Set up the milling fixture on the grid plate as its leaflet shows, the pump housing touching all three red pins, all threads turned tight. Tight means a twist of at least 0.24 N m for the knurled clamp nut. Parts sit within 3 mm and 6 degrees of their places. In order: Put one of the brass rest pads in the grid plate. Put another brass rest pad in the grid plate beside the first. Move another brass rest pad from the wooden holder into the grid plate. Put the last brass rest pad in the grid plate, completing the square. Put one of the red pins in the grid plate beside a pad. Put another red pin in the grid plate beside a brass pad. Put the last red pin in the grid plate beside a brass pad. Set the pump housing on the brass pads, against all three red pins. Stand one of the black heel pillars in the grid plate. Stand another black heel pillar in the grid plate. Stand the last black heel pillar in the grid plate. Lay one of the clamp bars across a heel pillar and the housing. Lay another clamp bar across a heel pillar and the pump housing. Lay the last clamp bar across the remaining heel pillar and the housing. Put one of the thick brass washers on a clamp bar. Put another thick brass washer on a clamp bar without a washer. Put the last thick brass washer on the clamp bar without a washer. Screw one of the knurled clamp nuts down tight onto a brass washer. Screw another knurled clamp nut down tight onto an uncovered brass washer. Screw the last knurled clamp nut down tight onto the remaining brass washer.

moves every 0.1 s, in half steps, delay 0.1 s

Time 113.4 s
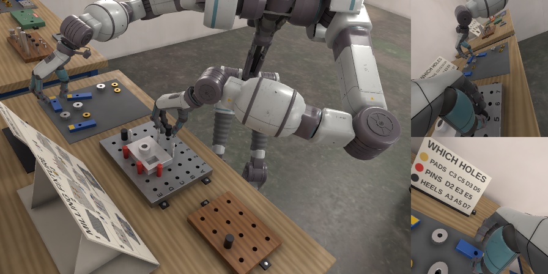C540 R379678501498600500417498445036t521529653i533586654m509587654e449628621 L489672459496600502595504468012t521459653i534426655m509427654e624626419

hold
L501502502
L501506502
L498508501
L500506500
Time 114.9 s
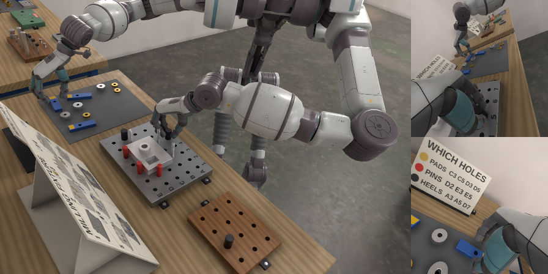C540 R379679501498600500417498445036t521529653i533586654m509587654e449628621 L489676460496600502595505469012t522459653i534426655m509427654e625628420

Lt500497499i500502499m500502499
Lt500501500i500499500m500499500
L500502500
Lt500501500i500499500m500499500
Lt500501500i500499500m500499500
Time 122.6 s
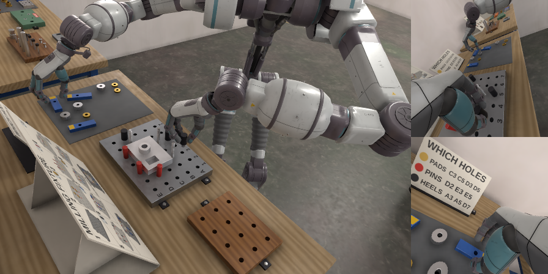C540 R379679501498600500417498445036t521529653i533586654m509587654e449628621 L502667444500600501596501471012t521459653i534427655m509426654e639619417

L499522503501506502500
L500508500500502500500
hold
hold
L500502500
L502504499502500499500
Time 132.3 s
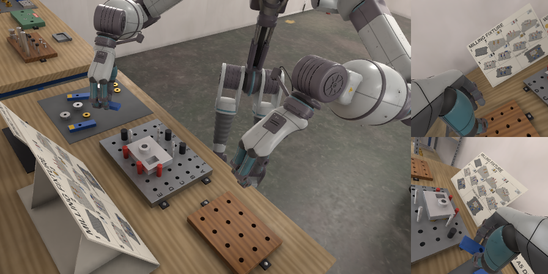C540 R437657470499600498485497401021t521539653i533581654m509581654e444633607 L542633380501600500574499568028t522466653i534418655m509418654e662609441

R596486451499464498500
R598486450498464496500
R597486448498464496500
R595486449499464498500
R595486449499464498500
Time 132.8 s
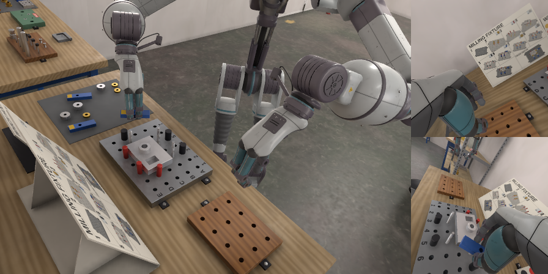C540 R463654457500600497519497402021t521539653i533581654m509581654e430630590 L542633380501600500573499568028t522466653i534418655m509418654e662609441

R595490449501464497500
R594494450501464497500
R583502455498464496500
R571514463498464496500t501516495i500492498e490504420
R548526475498468496500
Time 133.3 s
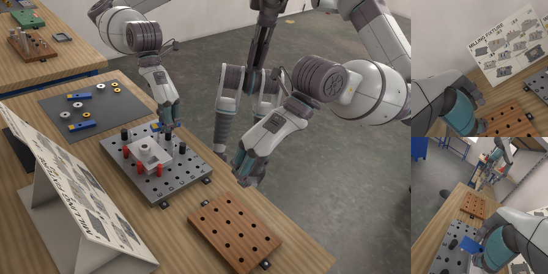C540 R488653444501600498550498413021t521539653i533581654m509581654e417625562 L542633380501600500573499568028t522466653i534418655m509418654e662609441

R524530486498472496500
R506522495499482498500
R499508498
R500500500
hold
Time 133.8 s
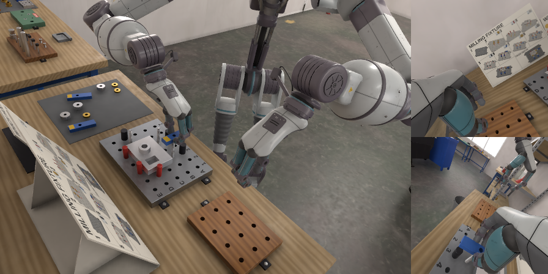C540 R494659440502600498567497426021t521539653i534580654m509581654e416625554 L542633380501600500574499568028t522466653i534418655m509418654e662609441

hold
hold
R500484500
R500472500
R500482500
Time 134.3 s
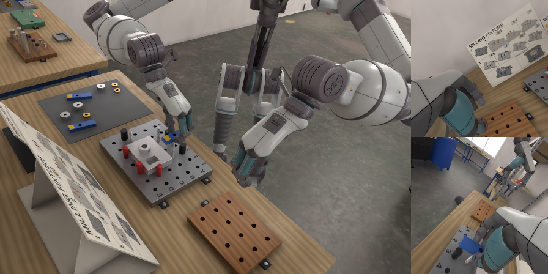C540 R494657440503600498566497425021t521539653i534580654m509581654e416625554 L542633380501600500574499568028t522466653i534418655m509418654e662609441

R500506500
R500520500
R500522500
R500514500
hold
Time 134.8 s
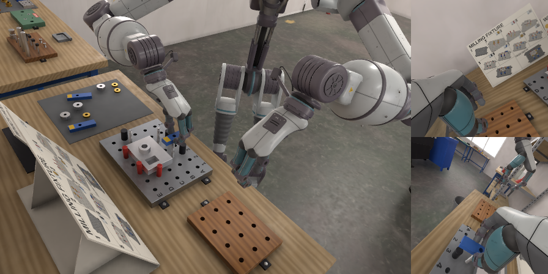C540 R494660440503600498567497425021t521539653i534580654m509581654e416625554 L542633380501600500574499568028t522466653i534418655m509418654e662609441

hold
R500500500499502498500
R499504498501504497500
R499508498
R499508498
R500508500
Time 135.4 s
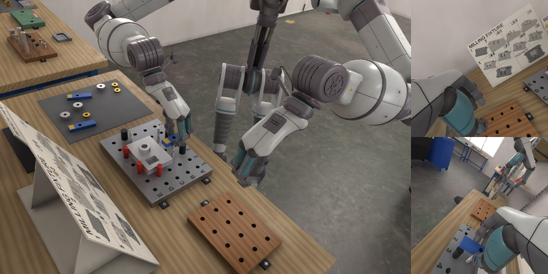C540 R494661440504600499565496424021t521539653i534580654m509581654e417626555 L542633380501600500574499568028t522466653i534418655m509418654e662609441

R500508500
hold
hold
hold
R500508500
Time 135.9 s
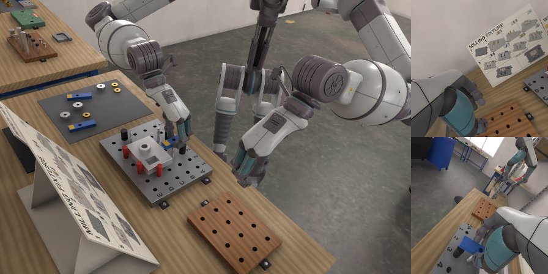C540 R494663440504600499565497424021t521539653i534580654m509581654e418627555 L542633380501600500574499568028t522466653i534418655m509418654e662609441

R500516500
R500522500
R501522502
R501518502
R500512500t501512497i499494498m500494498
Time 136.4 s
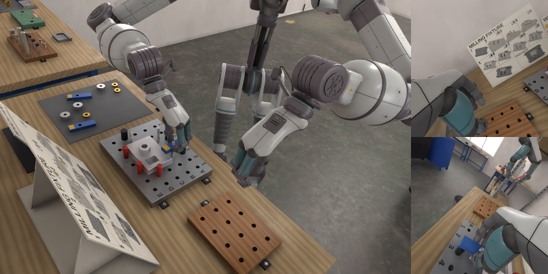C540 R494668440504600499565497424021t521539653i534580654m509581654e419628556 L542633380501600500574499568028t522466653i534418655m509418654e662609441

R500506500t500504499i500498499m500498499
R500502500t500499500i500501500m500501500
hold
Ri500501500m500501500
Rt500499500i500501500m500501500
Rt500497500i500503500m500503500
Rt500496500i500504500m500504500
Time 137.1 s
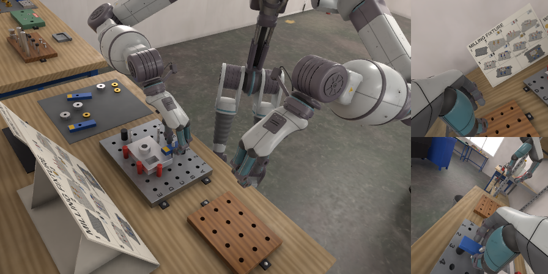C540 R494669440504600499565497424025t521537653i534582654m509583654e419629557 L542633380501600500574499568028t522466653i534418655m509418654e662609441

Rt500496500i500503500m500502500
Rt500496500i500501500
R500496500t501497500
R498474501t501497500i499501500m500501500
R492450502e487482495
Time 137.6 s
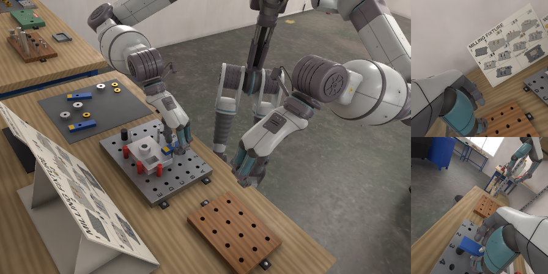C540 R494669440504600499565496424033t521531653i534586654m509585654e419628557 L542633380501600500574499568028t522466653i534418655m509418654e662609441

R464440513500502500500e477462516
R433446526501504502500e471448545
R411466536e480454570
R401484539500504500500
R397500539
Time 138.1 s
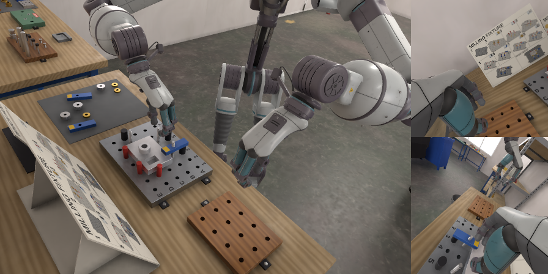C540 R482656445503600498564497423036t521530653i533587654m509586654e414619565 L542633380501600500574499568028t522466653i534418655m509418654e662609441

R394508538501504502500
R392510539501506502500
R390512540502506504500
R390514540502504504500
R392514539501504502500
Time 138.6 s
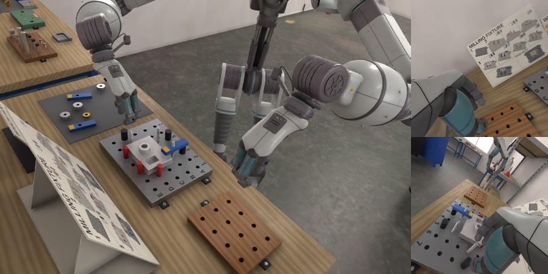C540 R451657457503600497560496420036t521530653i533587654m509586654e420618586 L542633380501600500574499568028t522466653i534418655m509418654e662610441

R393518541503506501500
R393524541504506503500
R395532540502504504500
R400542537501504502500
R417556531501504502500
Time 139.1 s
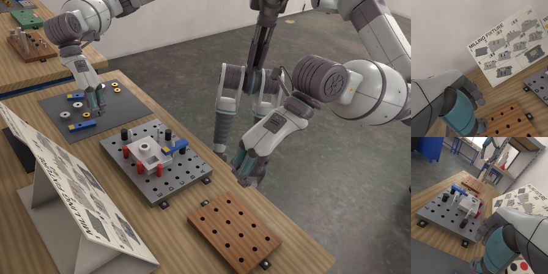C540 R426662467502600498557497418036t521530653i533587654m509586654e425619596 L542633380501600500574499568028t522466653i534418655m509418654e662609441

R438564523501504502500
R462562514502504504500
R485552505
R496532502501502502500
hold
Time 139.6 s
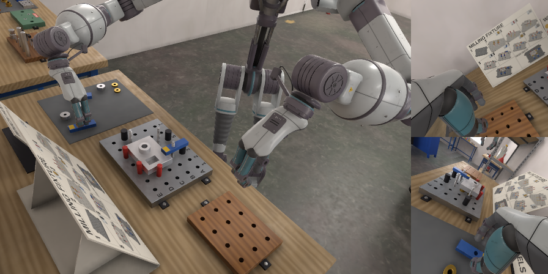C540 R411678472502600498555498416036t521530653i533587654m509586654e429622598 L542633380501600500573499568028t522466653i534418655m509418654e662609441

hold
hold
R504512498
R505522496500498500500
R503522496
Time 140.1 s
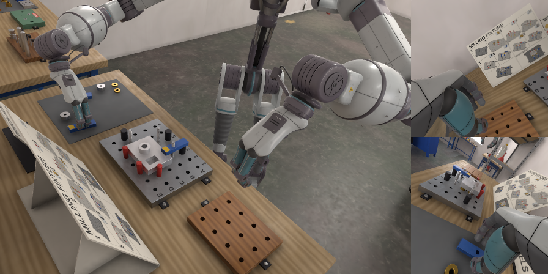C540 R412680472501600498554498416036t521530653i533587654m509586654e429623598 L542633380501600500574499568028t522466653i534418655m509418654e662609441

R501518497
R502514499
R500508500
R500504500
Rt500502500m500499500
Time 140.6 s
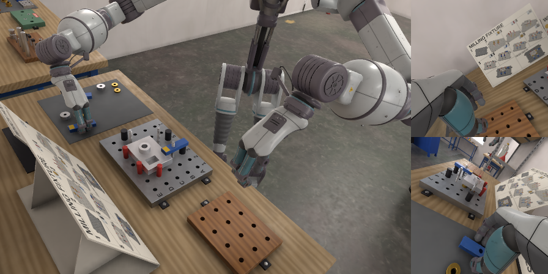C540 R412684472501600498555498417036t522530653i533587654m509586654e430624597 L542632380501600500574499568028t522466653i534418655m509418654e662609441

Rt500505500i500497500m500495500
R500504500500500500500
Rt500505500i500497500m500495500
Rt500505500i500497500m500495500
Rt500506499i500497500m500495500
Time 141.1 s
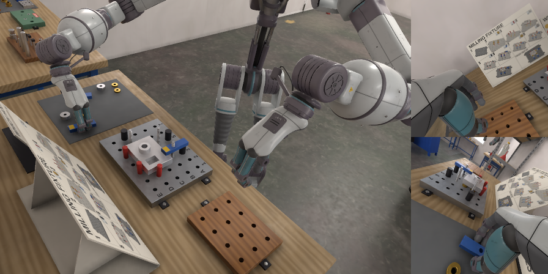C540 R412684472501600499555499417030t522531654i533583654m509581654e429624597 L542633380501600500574499568028t522466653i534418655m509418654e662609441

Rt500507500i500497501m500501500
Ri500497501
Rt500507500i500496500
Rt500509499i500498500
Rt500510499i500499499
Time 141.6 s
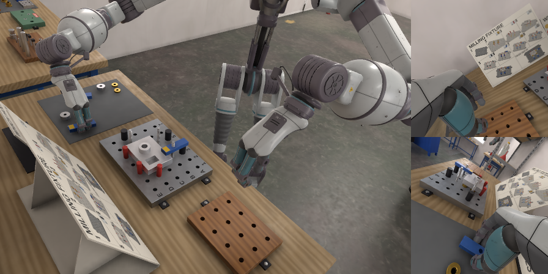C540 R412683472501600499555499417027t521533654i533580655m509582655e429624597 L542633380501600500574499568028t522466653i534418655m509418654e662609441

Rt500510499
Rt500507498i500496499m500498499
R501506497t501513496i499493498m499495498
Rt501519494i499490498m499492498
Rt502522493i499489497
Rm500494498
hold
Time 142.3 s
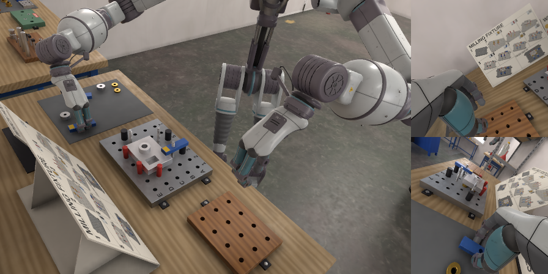C540 R412684472501600499555499417021t521537654i534578655m509579654e429624597 L542632380501600500574499568028t522466653i534418655m509418654e662609441

hold
R505484497
R513462496499498498500
R535444490
R560438486500496500500e489482505
R583444482e488484499
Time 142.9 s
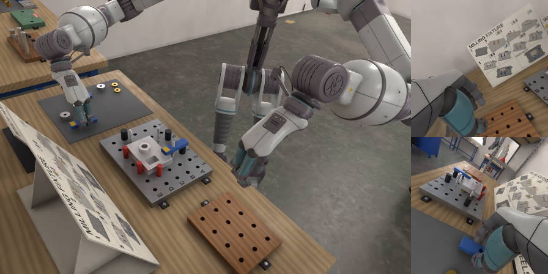C540 R415677470501600498556498417020t521538653i534578655m509580654e429622598 L542632380501600500573499568028t522466653i534418655m509418654e662609441

R592454480500494500500e488488494
R596462478500494500500e491496491
R596468478499494498500
R598468477499494498500
R598466477
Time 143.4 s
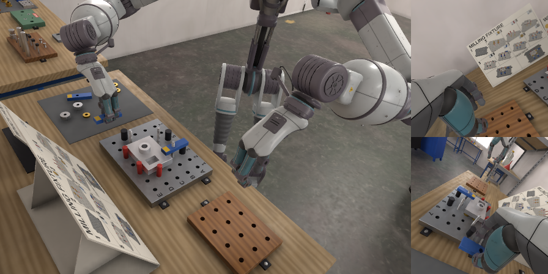C540 R439665465500600498559499420020t521538653i534578655m509580654e426620596 L542632380501600500574499568028t522466653i534418655m509418654e662609442

R598466477499496498500
R598466477499494498500
R599470479500494500500t503519494i498490497m499492497
R596476478499494498500
R584490481499496498500
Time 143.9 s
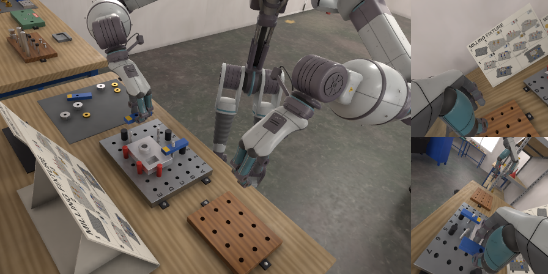C540 R466657459500600499563499422020t521538653i534578655m509580654e420619585 L542633380501600500573499568028t522466653i534418655m509418654e662609442

R570504484499496498500
R546518489499496498500
R520526495
R506520499
hold
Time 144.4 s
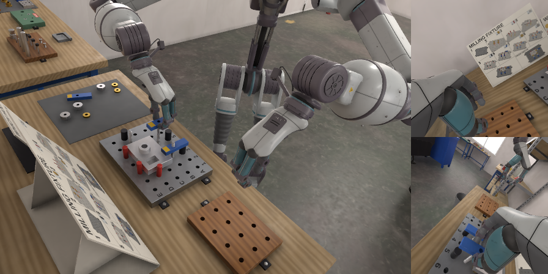C540 R481659455500600499566499425020t521538653i534578655m509580654e417620575 L542633380501600500573499568028t522466653i534418655m509418654e662609442

hold
hold
R498504501502502499500
R498508501502504499500
R498508501
